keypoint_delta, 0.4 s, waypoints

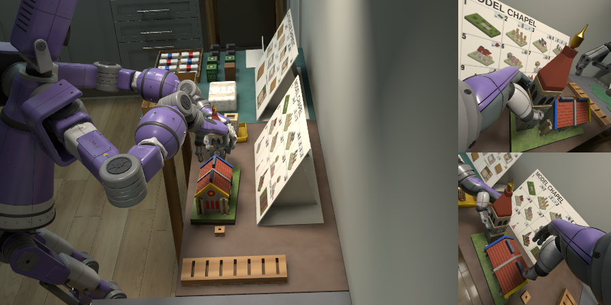R -106 963 1401, 0 100 0, 87 0 49, 68, tips 15 5 124, 23 88 125, 6 88 126, -9 40 66. L -103 1042 1546, -7 58 -81, -100 -3 7, 38, tips 14 -18 124, 24 -71 125, 6 -72 125, -9 -34 67. Base. Camera 1166, -4 57 82, 100 7 0

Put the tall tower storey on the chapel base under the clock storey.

R500500500496500498504500502t500500500i500500500m500500500r500500500 L500507500514501499486500501t504472493i498514497m500512496r500500500 B500500500
